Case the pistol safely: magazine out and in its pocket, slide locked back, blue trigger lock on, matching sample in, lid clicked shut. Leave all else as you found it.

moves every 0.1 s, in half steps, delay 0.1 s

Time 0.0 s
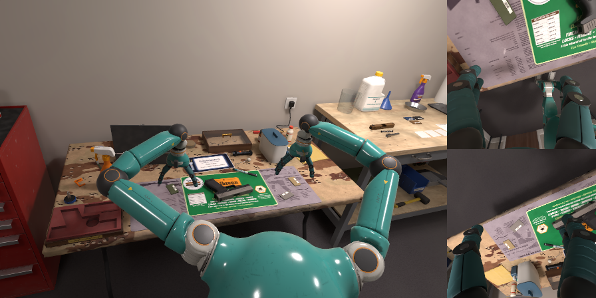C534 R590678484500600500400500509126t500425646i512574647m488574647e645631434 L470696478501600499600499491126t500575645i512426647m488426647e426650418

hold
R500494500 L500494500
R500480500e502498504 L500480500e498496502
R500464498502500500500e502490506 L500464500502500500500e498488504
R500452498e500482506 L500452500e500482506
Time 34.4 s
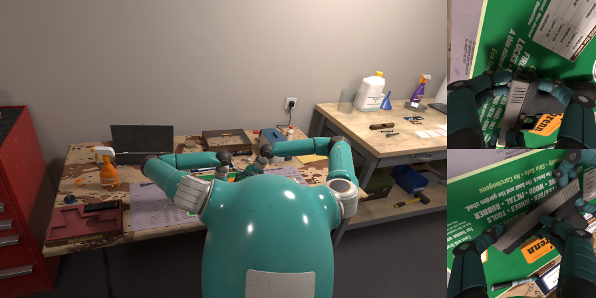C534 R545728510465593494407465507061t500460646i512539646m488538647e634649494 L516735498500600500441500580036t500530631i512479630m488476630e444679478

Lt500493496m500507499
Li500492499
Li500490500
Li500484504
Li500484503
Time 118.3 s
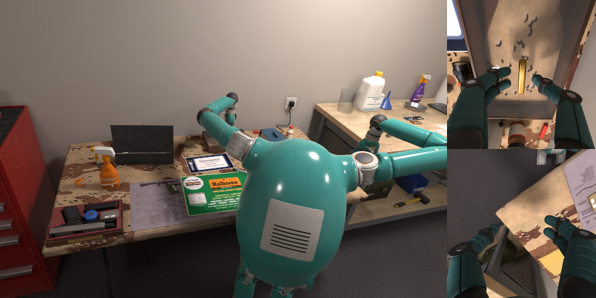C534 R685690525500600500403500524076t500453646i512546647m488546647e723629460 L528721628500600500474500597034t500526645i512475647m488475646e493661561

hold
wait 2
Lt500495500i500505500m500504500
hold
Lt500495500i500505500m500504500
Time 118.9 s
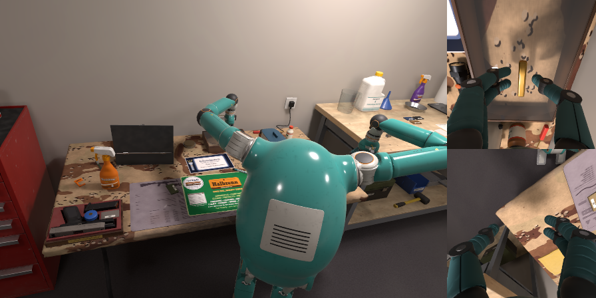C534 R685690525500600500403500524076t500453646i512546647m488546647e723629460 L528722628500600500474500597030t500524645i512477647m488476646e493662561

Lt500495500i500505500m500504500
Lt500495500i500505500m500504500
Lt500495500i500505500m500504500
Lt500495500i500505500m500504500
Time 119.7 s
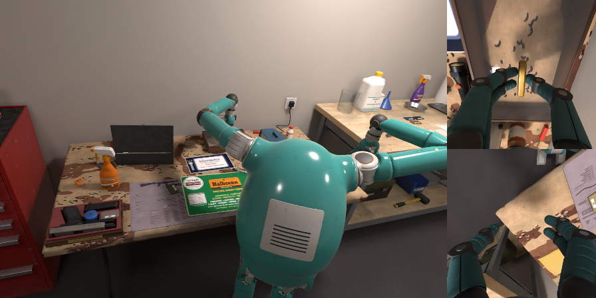C534 R685690525500600500403500524076t500453646i512546647m488546647e723629460 L528722628500600500474500597010t500514646i512487647m488485646e493662561

L500500500500502500500i500500499m500505500
Lm500506499
Lt500499499i500502499m500501499
Lt500489496i500510497m500508497
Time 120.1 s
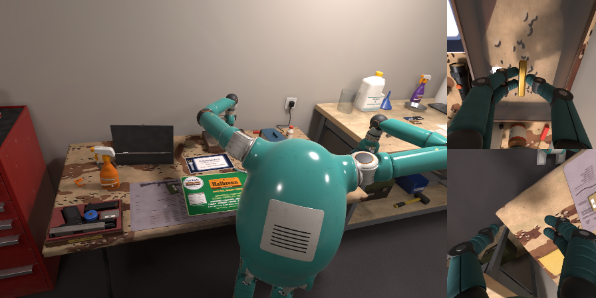C534 R685690525500600500403500524076t500453646i512546647m488546647e723629460 L528722628500600500475500597010t500515646i512488647m488489647e493662561

Lt500479490i500517493m500516492
Lt500473485i500522489m500522489
hold
L501490498t500477487i500520490
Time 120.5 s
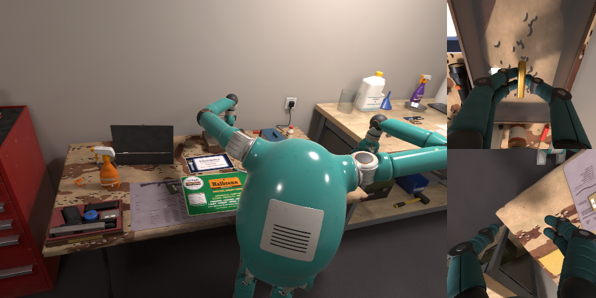C534 R685690525500600500403500524076t500453646i512546647m488546647e723629460 L528722628500600500475500597002t500510644i512491645m488492645e493662561

L501480498m500519491
L500462500
L500442500
L502428496
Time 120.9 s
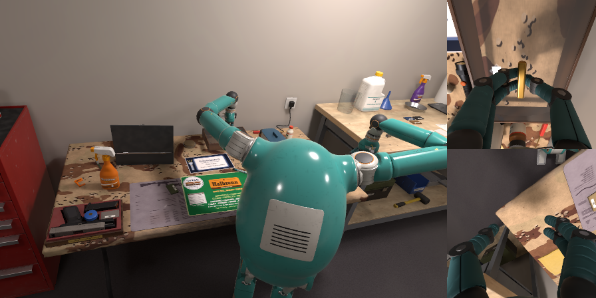C534 R685690525500600500403500524076t500453646i512546647m488546647e723629460 L528715628500600500475500597001t500510644i512492645m488492645e493659561

L502428488
L505442464500504500500
L507466434500508500500
L511482411500510500500
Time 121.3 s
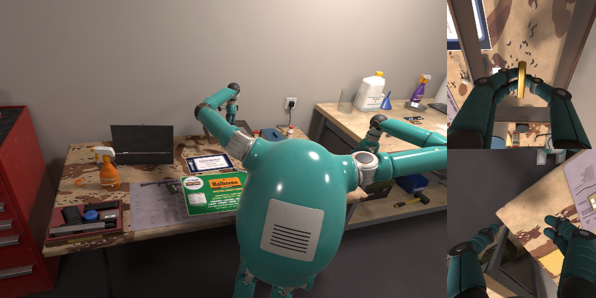C534 R685690525500600500403500524076t500453646i512546647m488546647e723629460 L529704622500600501477499597001t500510644i512492645m488492645e490654560

L512488400498510499500
L512492396498512499500
L512492396498512499500
L514492395498512499500
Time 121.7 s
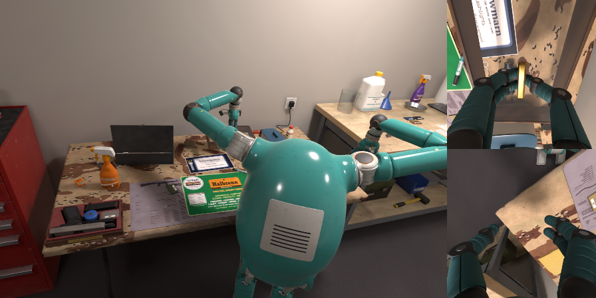C534 R685690525500600500403500524076t500453646i512546647m488546647e723629460 L532701598500600501486499599001t500510644i512492645m488492645e475649548

L514492396498512499500
L514492395498512499500e468468458
L512492396498512499500e475466462
L510494420498508499500e483476473
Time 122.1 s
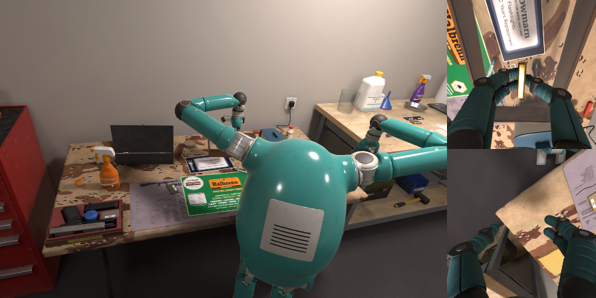C534 R685690525500600500403500524076t500453646i512546647m488546647e723629460 L534700578500600501494499600001t500510644i512492645m488492645e469645541

L504496462498504499500e493490487
L502498492e499496497
hold
hold
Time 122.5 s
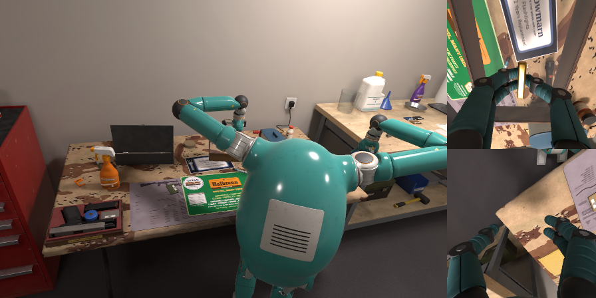C534 R685690525500600499403500524076t500453646i512546647m488546647e723629460 L535699570500600500497500600001t500510644i512492645m488492645e467642538

B496500503
B486501510
B473501519
B460501528
